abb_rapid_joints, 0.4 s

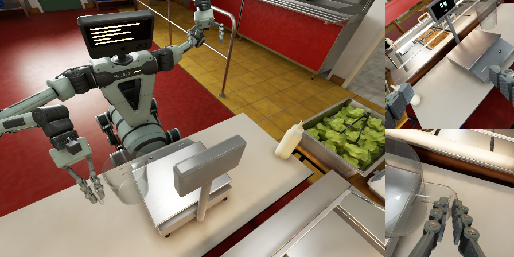R joints 89 64 -66 113 -111 78 44, 632 -269 944, 69 7 -72, 8 -100 -2, 9. L joints 95 120 -30 130 -42 73 -11, 303 313 1139, 79 -42 -45, -55 -81 -22, 116. Torso joints 233. Camera 960 -174 1460, -58 39 -72, 52 85 4
T_ROB_R: MoveAbsJ [89.0,63.8,-66.3,113.5,-111.2,78.4,44.3], vmax, fine, tool0;
T_ROB_R: g_MoveTo 8.8;
T_ROB_L: MoveAbsJ [95.5,119.5,-30.0,130.1,-42.4,72.9,-10.6], vmax, fine, tool0;
T_ROB_L: g_MoveTo 116.0;
Set_torso [232.5];

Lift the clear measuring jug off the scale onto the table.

T_ROB_R: MoveAbsJ [85.5,76.0,-67.0,109.5,-103.4,67.8,28.8], vmax, fine, tool0;
T_ROB_R: g_MoveTo 0.0;
T_ROB_L: MoveAbsJ [95.6,119.7,-30.2,130.3,-42.5,72.8,-10.6], vmax, fine, tool0;
Set_torso [233.6];
